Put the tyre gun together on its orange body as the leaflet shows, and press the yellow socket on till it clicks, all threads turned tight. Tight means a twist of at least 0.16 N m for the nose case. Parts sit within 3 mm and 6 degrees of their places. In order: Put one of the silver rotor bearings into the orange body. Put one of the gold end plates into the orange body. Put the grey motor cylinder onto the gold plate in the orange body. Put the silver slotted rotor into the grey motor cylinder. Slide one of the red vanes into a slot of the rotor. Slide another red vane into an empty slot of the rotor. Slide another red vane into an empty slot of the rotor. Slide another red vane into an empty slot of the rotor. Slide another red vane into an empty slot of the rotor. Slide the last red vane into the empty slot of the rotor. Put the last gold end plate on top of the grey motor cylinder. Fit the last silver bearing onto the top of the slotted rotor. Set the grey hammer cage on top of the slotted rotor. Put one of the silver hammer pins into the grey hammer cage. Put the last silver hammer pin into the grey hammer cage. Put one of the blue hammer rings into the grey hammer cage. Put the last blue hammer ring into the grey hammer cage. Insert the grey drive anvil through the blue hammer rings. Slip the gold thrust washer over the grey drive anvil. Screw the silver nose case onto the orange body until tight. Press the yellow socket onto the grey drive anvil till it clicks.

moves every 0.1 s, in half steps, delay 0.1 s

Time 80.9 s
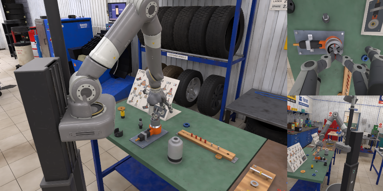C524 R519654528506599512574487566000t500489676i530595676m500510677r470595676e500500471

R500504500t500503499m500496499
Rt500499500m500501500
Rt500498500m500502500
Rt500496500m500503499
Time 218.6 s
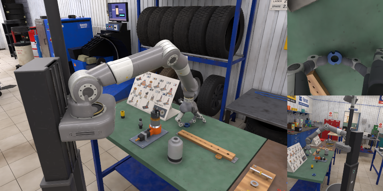C524 R571684549500600500593500536036t500468658i530618663m500527660r470619662e526551488

Ri500496503m500493498r500492506
R500498500i500492505m500492497r500492505
R500494500t500506498i500492505m500491497r500492505
R500490500t500507497i500492505m500490496r500492505e502496492
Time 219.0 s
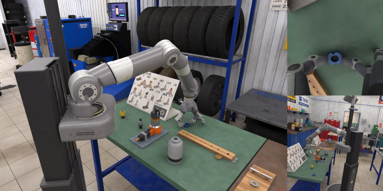C524 R571684549500600500593500536035t500468658i530611667m500527660r470609669e526551488

R500486500i500492505r500492505
R500482498i500492505r500492504
R500480500i500492504
R500480500r500496502
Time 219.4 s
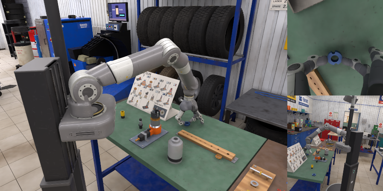C524 R571680549500600500593500536035t500468658i530602673m500527660r470599674e526549487

Ri500496502r500497501
R498496500i500496501r500497501
hold
hold
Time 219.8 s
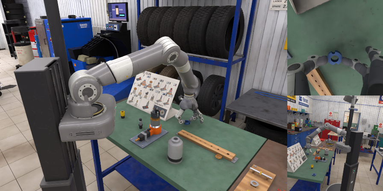C524 R571678549500600500593500536035t500468658i530595676m500527660r470595676e526547486

R498482498
R496462498500498500500
R486438495500496500500
R470424489500496500500
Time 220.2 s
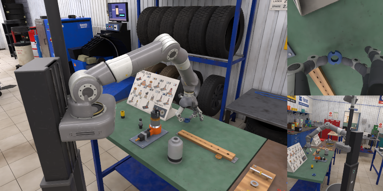C524 R570673549500600500593500537035t500468658i530594676m500527660r470595676e525544486

R453418484500494500500
R435420477500494502500
R421428472498494502500e463418466
R415438472498492502500
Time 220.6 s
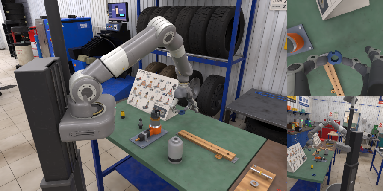C524 R558655545501600501591499541035t500468658i530594676m500527660r470595676e519526480

R409448470498492502500
R405456468498492502500
R401464467498492502500
R401470467500494502500
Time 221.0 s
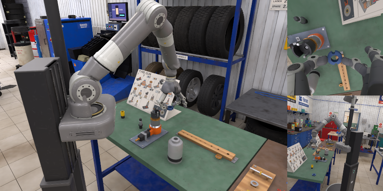C524 R537644538501600500588499547035t500468658i530594676m500527660r470595676e509509474

R411482470500496502500
R427492475498496502500
R451504484
R470510491500498502500
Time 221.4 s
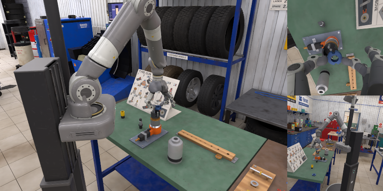C524 R519641532501600500587499550035t500468658i530594676m500527660r470595676e498498470

R488508495
hold
R500500500498500502500
hold
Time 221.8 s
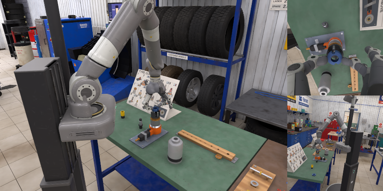C524 R517642531500600500586500551035t500468658i530594676m500527660r470595676e497497471

hold
R500502500500498500500
R500506500e510504498
R502508500500498500500
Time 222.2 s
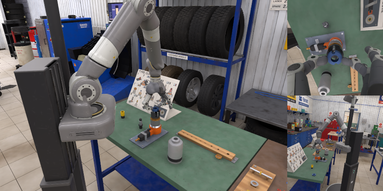C524 R517643531500600499586501551035t500468658i530594676m500527660r470595676e497498471

R502508500
R498508500
R498506500
hold
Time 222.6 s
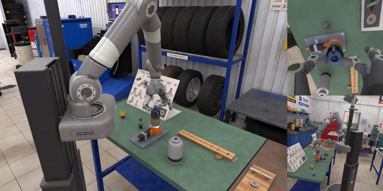C524 R517645532500600499585501552035t500468658i530594676m500527660r470595676e499499472

hold
hold
R500504500
R500510500
R500508500
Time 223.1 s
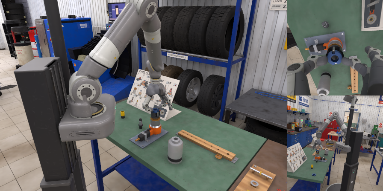C524 R517645531500600499585501552035t500468658i530594676m500527660r470595676e500500472

R500504500t500506498m500492498
Rt500502499m500497499
Rt500499500m500501500
Rt500497500m500502499
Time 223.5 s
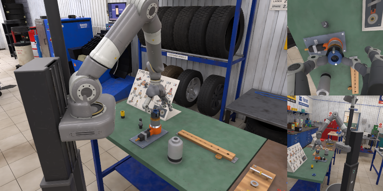C524 R517647531500600499585501552035t500469658i530594676m500528661r470595676e500500473

Rt500496500m500504499
Ri500512494m500504500r500512494
Ri500516491m500503500r500517491
Ri500521488r500517490
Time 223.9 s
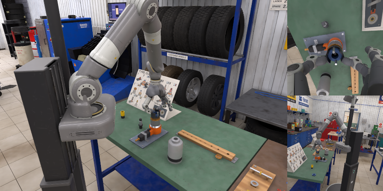C524 R517647531500600499585501552042t500466658i530597675m500531660r470597675e500500473

Ri500514491r500516489
R500492500i500510493r500513491
R500484500i500509493r500510493
R500478498r500505496
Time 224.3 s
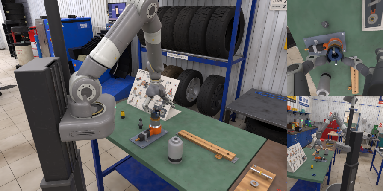C524 R517646532500600499585501552044t500465658i530617663m500532660r470619662e500500472

R500478498r500502498
R500488498
R500496500i500501499
Rr500503497
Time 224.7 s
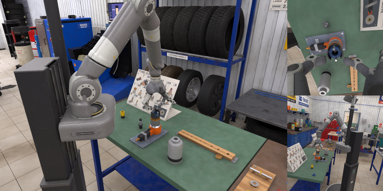C524 R517642531500600499585500552044t500465658i530624658m500532660r470623659e498498470

hold
R498500502t500499499m500502500
R488496509
R473492519t500499500
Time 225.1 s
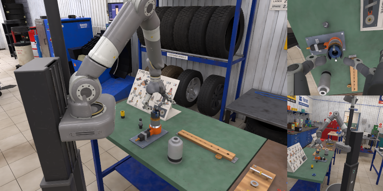C524 R517642532500600499585501552044t500465658i530625657m500533660r470622659e498498471

R451494532
R432500545
R419506554
R411512558
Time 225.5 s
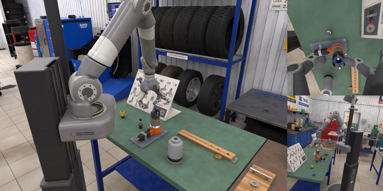C524 R506641538500600499586500552047t500464658i530625657m500534660r470622659e494497476

R409514558
R411514560e479516555
R411518560502500500500e479520555
R411520558
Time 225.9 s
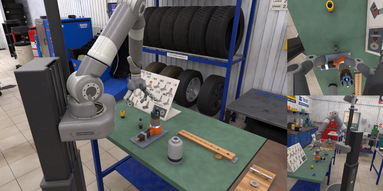C524 R487644552500600499586501552047t500464658i530625657m500534660r470622659e489500489

R411520558
R413522558
R413526558
R411526558
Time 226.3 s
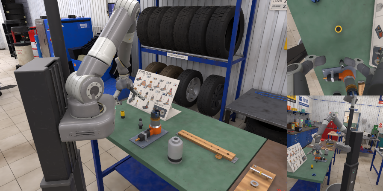C524 R467649565500600499586500552047t500464658i530625657m500534660r470622659e482505503

R413528556
R413532556
R415536556e459548558
R417540556e459552556
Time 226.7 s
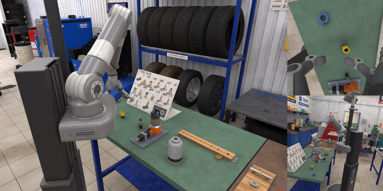C524 R447656578500600499586501552047t500464658i530625657m500534660r470622659e473514517

R419546554
R424550549
R438554539
R457554530
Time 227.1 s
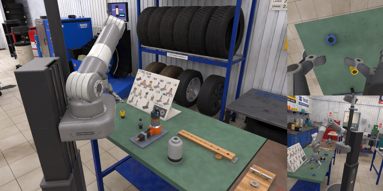C524 R429666590500600499586501552047t500464658i530625657m500534660r470622659e462527530

R477542517
R492528506
R498514500
hold
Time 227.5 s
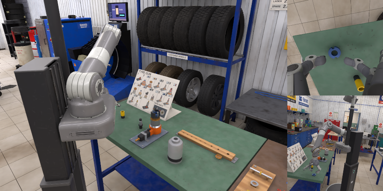C524 R423676595500600499586500552047t500464658i530625657m500534660r470622659e457536535

R500498500502500500500
hold
R502500500
R502510500
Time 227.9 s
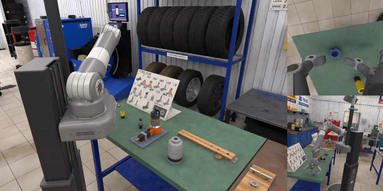C524 R422676595500600500585500552047t500464658i530625657m500534660r470622659e457536535

R500520500
R500522500
R500522500
R500520498
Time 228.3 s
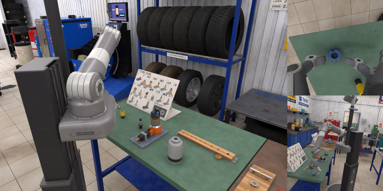C524 R423680595500600500586500552047t500464658i530625657m500534660r470622659e456539536

R500514498
R500508500
R500506500
R500504500
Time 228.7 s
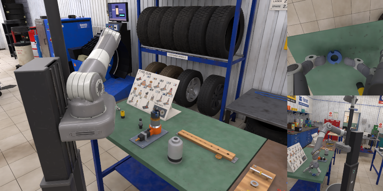C524 R423683595500600500586500552047t500464658i530625657m500534660r470622659e456541537

hold
Rt500503500m500496500r500502498
Rt500504500m500495500
Rm500495500
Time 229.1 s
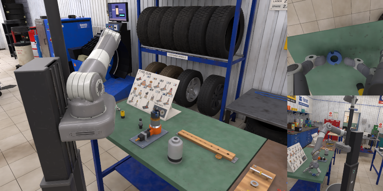C524 R423684595500600500586500552046t500464658i530625657m500533660r470622659e456541538

Rt500506500m500495500r500503497
Rt500506500m500495500
Rt500500499m500495500
Rt500501499i500499501m500498499
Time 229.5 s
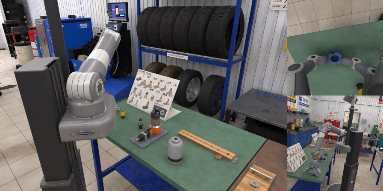C524 R423684595500600500586500552036t500469658i530625657m500528660r470621660e456541538

Rt500503498i500495504m500494497r500501499
Rt500506497i500493506m500492496r500497503
Rt500506497i500492506m500491496r500493505
Rt500507497i500492506m500490496r500493506
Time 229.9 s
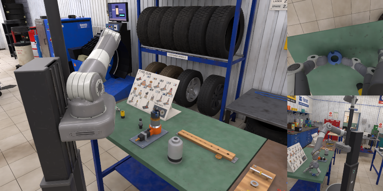C524 R423684595500600500586500552035t500468658i530619661m500527660r470618663e456541538

Ri500492506r500492506
Ri500492505r500492505
Ri500492505
R500498500i500492505
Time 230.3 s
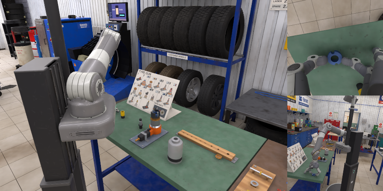C524 R423684595500600500586500552035t500468658i530609668m500527660r470608670e456541538

R500494500i500492505r500494503
R498490498i500492505r500493504
R498486498i500492504r500493504
R500482500r500494503
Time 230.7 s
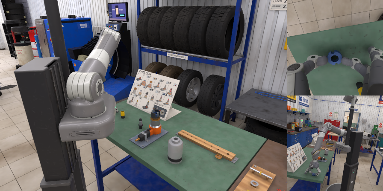C524 R422682595500600500586500552035t500468658i530600674m500527660r470601673e456540537

R502480500
R500480500i500498501
R500488498r500498501
hold
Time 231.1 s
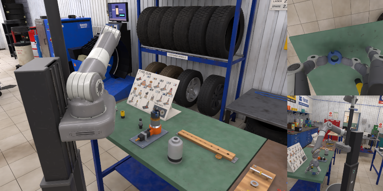C524 R422678595500600500586500552035t500468658i530596676m500527660r470597676e456538536

hold
hold
R504482498e510490494
R510464492e517472485
R529448481e525456475
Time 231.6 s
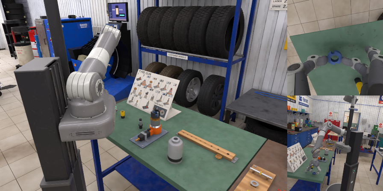C524 R423677595500600500586500552035t500468658i530595676m500527660r470595676e457536536

R545440468500502500500
R564440459
R576446449498502500500
R583452444
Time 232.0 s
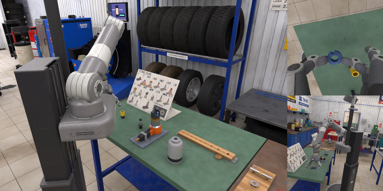C524 R432665588500600501586499551035t500468658i530595676m500527660r470595676e464524528

R585458442498502500500
R585462442498504500500
R587466442
R589468442498502500500
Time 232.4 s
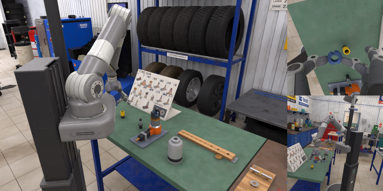C524 R451655576500600501587499549035t500468658i530595676m500527660r470595676e474512514

R589470442498502500500e543470438
R589474442498502500500e541474440
R589476442498504500500e533474439
R589476440e529476439
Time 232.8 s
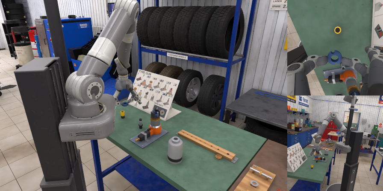C524 R471649563500600500588500548035t500468658i530595676m500527660r470595676e483504500

R587478440498502498500e527480441
R589480440498502498500
R591482440498504500500
R591486440
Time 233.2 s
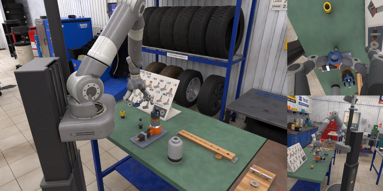C524 R491644549501600500589499546035t500468658i530595676m500527660r470595676e489498486

R589488440498502500500
R578492448
R564498457498502498500
R545504470
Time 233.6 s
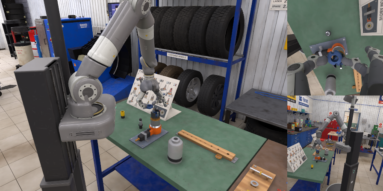C524 R510641536501600499589500545035t500468658i530595676m500527660r470595676e494497474

R525508483
R510506492
hold
R500498500
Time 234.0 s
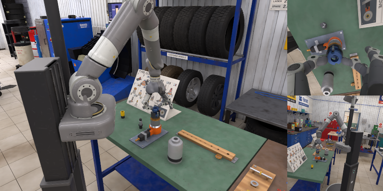C524 R517642532501600499590500544035t500468658i530595676m500527660r470595676e497497472

hold
hold
R500502500
R498506498
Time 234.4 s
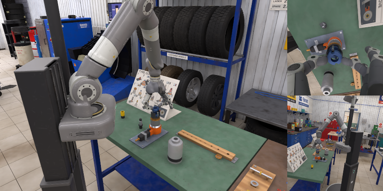C524 R517642532502600498590499544035t500468658i530595676m500527660r470595676e496497472

R498508498500498500500
R500508498
R500508500
R500506500
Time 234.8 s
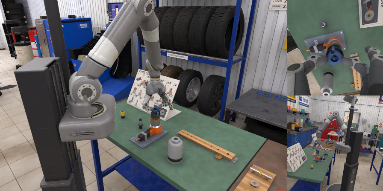C524 R517644531502600498589499545035t500468658i530595676m500527660r470595676e497498473

R500504500
hold
hold
hold
R500504500
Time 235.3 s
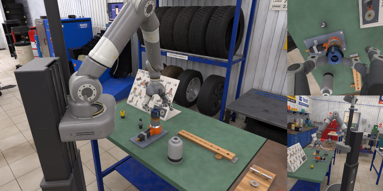C524 R517645531502600498589499545035t500468658i530595676m500527660r470595676e498499474

R500508500
R500506500
R500504500t500505498m500492497r500499500
Rt500502499m500497499r500499500
